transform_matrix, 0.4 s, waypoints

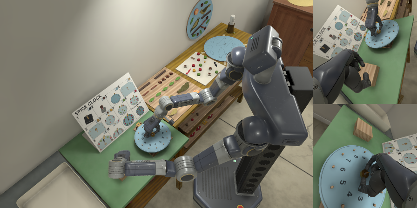R 526 -29 49, -1 0 -100, 82 57 -1, 13, tips 17 27 107, 18 66 108, 6 45 63, -10 43 56, -22 42 51. L 616 220 157, 0 0 -100, -14 99 0, 9, tips 17 -30 106, 18 -64 108, 7 -44 74, -10 -40 66, -21 -39 60. Base. Camera 353 738 1296, 11 -62 -77, -99 -9 -7
right matrix: -0.566 0.824 -0.007 0.526 0.824 0.566 -0.001 -0.029 0.003 -0.007 -1.000 0.049; gripper: 0.013; thumb: 0.017 0.027 0.107; index: 0.018 0.066 0.108; middle: 0.006 0.045 0.063; ring: -0.010 0.043 0.056; little: -0.022 0.042 0.051
left matrix: -0.989 -0.145 -0.001 0.616 -0.145 0.989 0.001 0.220 0.001 0.001 -1.000 0.157; gripper: 0.009; thumb: 0.017 -0.030 0.106; index: 0.018 -0.064 0.108; middle: 0.007 -0.044 0.074; ring: -0.010 -0.040 0.066; little: -0.021 -0.039 0.060
base: 0.000 0.000 0.000

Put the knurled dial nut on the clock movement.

right matrix: 0.265 0.964 -0.002 0.523 0.964 -0.265 -0.007 -0.030 -0.008 0.001 -1.000 0.048; gripper: 0.010; thumb: 0.017 0.029 0.107; index: 0.018 0.062 0.107; middle: 0.006 0.044 0.063; little: -0.022 0.042 0.050
left matrix: -0.989 -0.145 0.000 0.616 -0.145 0.989 0.002 0.220 0.000 0.002 -1.000 0.157; thumb: 0.017 -0.029 0.106; index: 0.018 -0.065 0.108; middle: 0.007 -0.044 0.073; little: -0.021 -0.039 0.059
